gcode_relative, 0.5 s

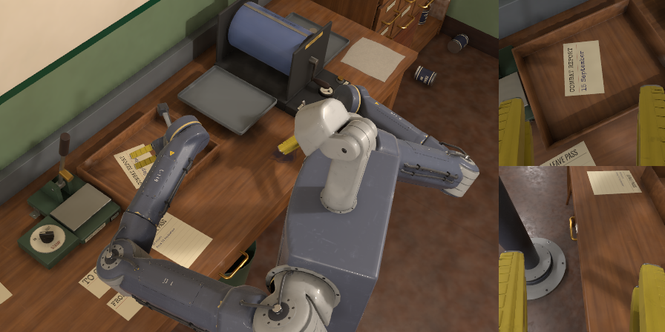R 145 -454 120, 40 68 -61, 86 -50 0, 110. L 511 -320 183, 48 -38 -79, -64 -77 -2, 110. Camera 35 811 1537, 13 -65 -75, -96 -28 8

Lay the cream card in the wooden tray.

T2 G91 G1 X-4.0 Y3.4 Z8.0
